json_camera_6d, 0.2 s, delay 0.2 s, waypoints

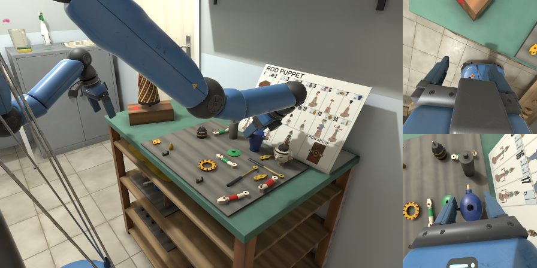R 190 -11 986, -38 49 79, 78 -28 55, 63. L -388 -90 1087, 16 78 61, 78 28 -56, 94. Base. Camera 520, 0 -89 -45
{"right": {"position": [0.190, -0.011, 0.986], "rotation": [-0.491, -0.827, 0.275, 0.783, -0.281, 0.554], "gripper": 0.063}, "left": {"position": [-0.388, -0.090, 1.087], "rotation": [0.612, -0.562, 0.557, 0.775, 0.284, -0.565], "gripper": 0.094}, "base": [0.000, 0.000, 0.000]}

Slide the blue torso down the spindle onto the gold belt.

{"right": {"position": [0.190, -0.011, 0.986], "rotation": [-0.485, -0.831, 0.272, 0.790, -0.283, 0.544], "gripper": 0.023}, "left": {"position": [-0.388, -0.091, 1.086], "rotation": [0.615, -0.564, 0.552, 0.772, 0.287, -0.567], "gripper": 0.094}, "base": [0.000, 0.000, 0.000]}
